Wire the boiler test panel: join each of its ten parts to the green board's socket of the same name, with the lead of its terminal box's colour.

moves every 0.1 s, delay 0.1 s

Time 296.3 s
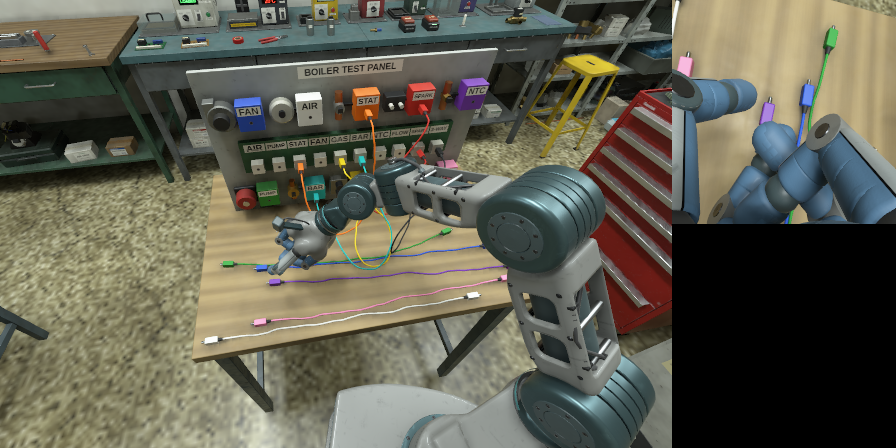C550 R468648350435576499529526592006t500461657i477500598m500486635r499500651e556566310 E509550

R449518513500483501500
R451519518501483501500e456539544
R454520524501484501500
R458520529500485501500
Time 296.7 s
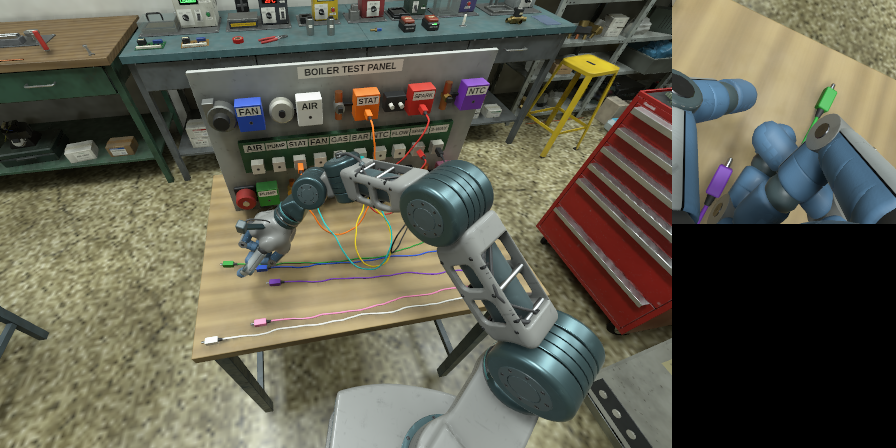C550 R447656355437576483505526597006t500461657i477500598m500486635r499500651e538579328 E509550

R468518530500490501500
R478516525500495501500
R490508514
hold
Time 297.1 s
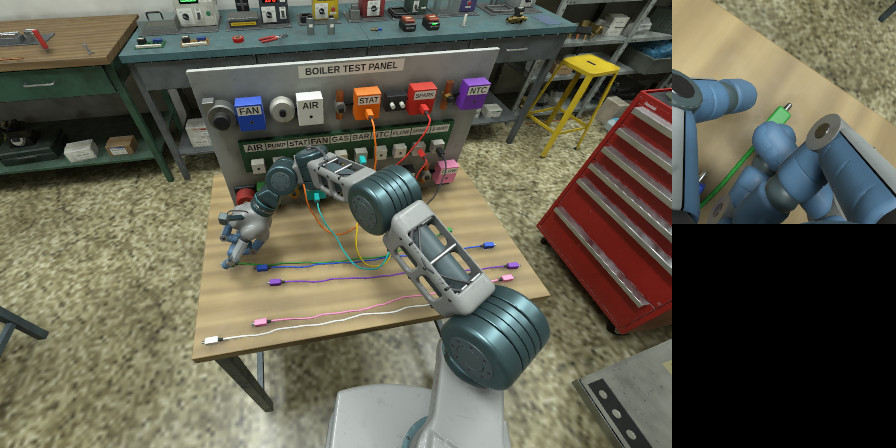C550 R433664366440576473489526596006t500461657i477500598m500486635r499500651e522594344 E509550

hold
hold
hold
R500500501
